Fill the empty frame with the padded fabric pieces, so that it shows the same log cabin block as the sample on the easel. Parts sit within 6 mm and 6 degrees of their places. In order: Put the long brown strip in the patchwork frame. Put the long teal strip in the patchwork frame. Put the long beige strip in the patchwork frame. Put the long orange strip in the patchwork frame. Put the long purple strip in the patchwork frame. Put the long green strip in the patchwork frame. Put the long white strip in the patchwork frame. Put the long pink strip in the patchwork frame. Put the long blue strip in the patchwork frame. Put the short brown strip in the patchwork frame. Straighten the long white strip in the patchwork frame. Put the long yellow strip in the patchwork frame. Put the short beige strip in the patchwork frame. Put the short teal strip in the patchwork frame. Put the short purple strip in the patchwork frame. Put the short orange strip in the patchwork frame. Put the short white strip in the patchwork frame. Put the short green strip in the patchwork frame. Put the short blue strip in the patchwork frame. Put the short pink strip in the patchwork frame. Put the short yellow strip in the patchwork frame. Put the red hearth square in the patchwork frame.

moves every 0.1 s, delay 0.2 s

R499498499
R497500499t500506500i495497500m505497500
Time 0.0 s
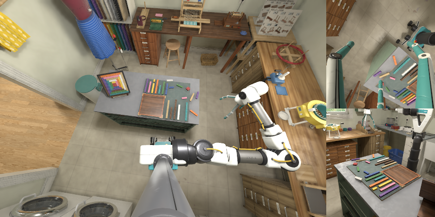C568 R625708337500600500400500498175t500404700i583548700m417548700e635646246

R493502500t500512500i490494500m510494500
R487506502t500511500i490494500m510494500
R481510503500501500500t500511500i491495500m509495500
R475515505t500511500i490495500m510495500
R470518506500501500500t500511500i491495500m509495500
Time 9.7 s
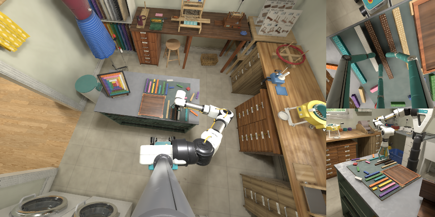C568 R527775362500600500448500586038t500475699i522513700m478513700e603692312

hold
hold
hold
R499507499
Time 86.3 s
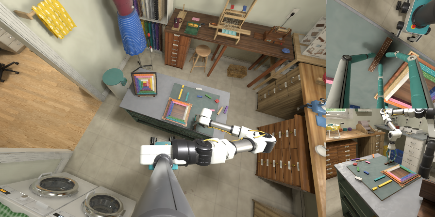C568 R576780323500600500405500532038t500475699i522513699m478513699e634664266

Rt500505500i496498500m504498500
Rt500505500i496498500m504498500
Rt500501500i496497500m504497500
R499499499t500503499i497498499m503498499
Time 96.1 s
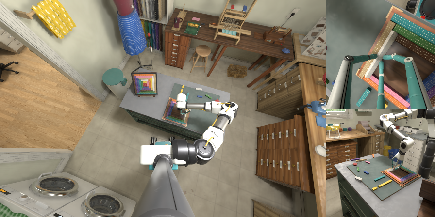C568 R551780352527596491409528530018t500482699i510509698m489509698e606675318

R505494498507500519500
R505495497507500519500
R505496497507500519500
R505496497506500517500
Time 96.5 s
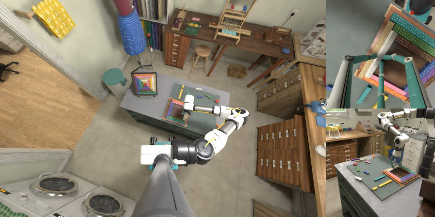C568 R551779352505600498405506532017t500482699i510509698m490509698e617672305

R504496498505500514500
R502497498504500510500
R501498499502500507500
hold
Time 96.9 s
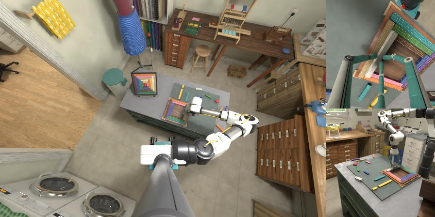C568 R551778352486599505406485532017t500482699i510509698m490509698e625670293

hold
hold
hold
Rt500505499i499496499m501496499
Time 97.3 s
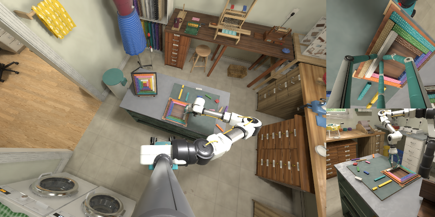C568 R551778352480598506407479532017t500482699i510509698m490509698e626669290

Rt500501500i503498500m497499501
Rt500497500i508501501m492501501
Rt500496501i509502502m491502502
Ri508503501m492502501
Rt500497501i503502501m497502501
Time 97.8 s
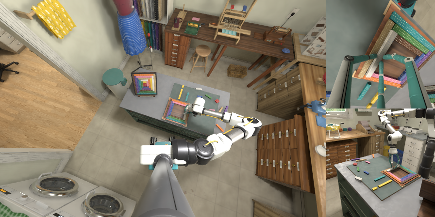C568 R551778352480598506407479532022t500481699i513509698m487509698e626669290

Rt500497500i501500500
R499500499t500497500m501500500
Rt500497501
Rt500497501
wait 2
R497495505500500499500t500494501i502502500m497501500
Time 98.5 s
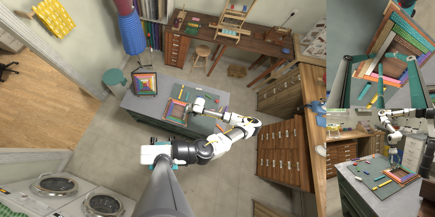C568 R551777352480598506407479532032t500478699i520511700m481511700e626669290

R496490514500500498500t500493501
R493487530500500497500m498501500e489497524
R490488544499500496500t500501500
R487491556498500495500t500503500
R485493564498500494500t500503500
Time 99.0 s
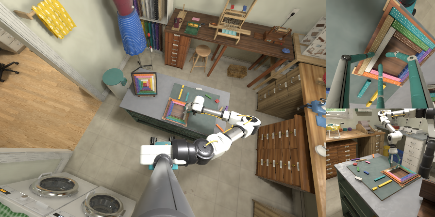C568 R551775356482598506407481532040t500471700i522513700m478512700e625668293

R484495569498500493500t500501500
R483496570498500492500e454503556
R483498571498501492500e448503555
R484499570498501493500e444503552
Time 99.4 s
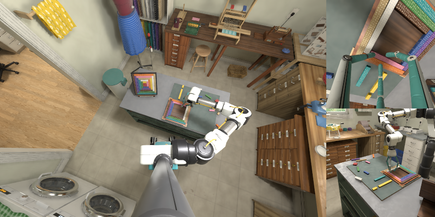C568 R547774375487599504406487532038t500474700i522513700m478512700e614670309

R485501565499501493500e443505546
R486503557499500494500e444506540
R489506543500500495500
R493507530
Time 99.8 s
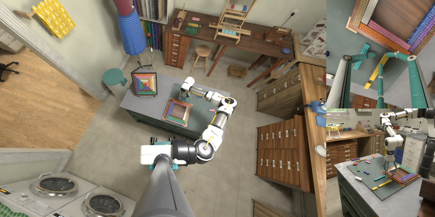C568 R543774395494600501406494533038t500474700i522513700m478512700e597671327

R496505516
R498502506501500499500
R499500501
hold
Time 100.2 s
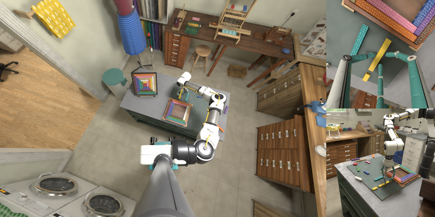C568 R541776410499600500405499533038t500474700i522513700m478512700e585673334

hold
R499507499
R499515499
R499518499
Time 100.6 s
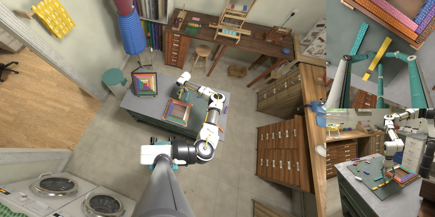C568 R541777411500600500405500533038t500474700i522513700m478512700e584673334

R499514499
R499508499
hold
hold
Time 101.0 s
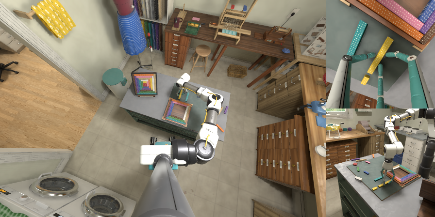C568 R541782411500600500406500533038t500474700i522513700m478512700e582676334

Rt500505500i497498500m503499500
Rt500507500i495497500m505497500
Rt500507500i495497500m505497500
Rt500505499i495497500m505497500
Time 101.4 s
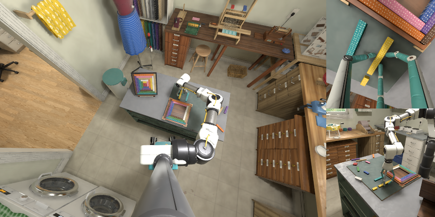C568 R541783411500600500405500533036t500476700i521512700m479512700e582676335

Rt500505498i496497498m504497498
Rt500509496i491494496m509494496
R499497499t500508497
R499491499t500509497i495494498m505495498
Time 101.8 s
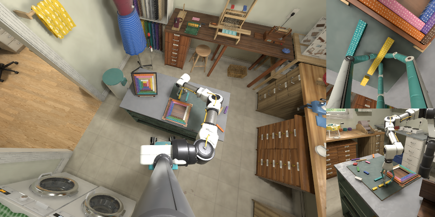C568 R541783411500600500405500533025t500481700i516510699m484510699e582676335

R499484498500500499500t500508498i499494499m502494499
R499477492499500498500
R499472484498499497500
R500474470497499495500e518483494
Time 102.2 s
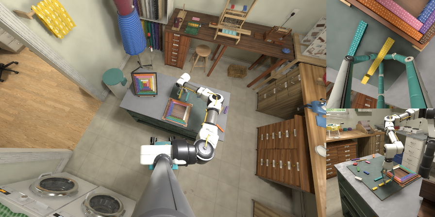C568 R541780411500600500405500533020t500482699i512509698m487509698e583676334

R501477457496500493500m501493499e521484492
R501485445495500491500t500509498i500494500e521488490
R500490437494500490500e519491490
R500495433493500489500m500493499
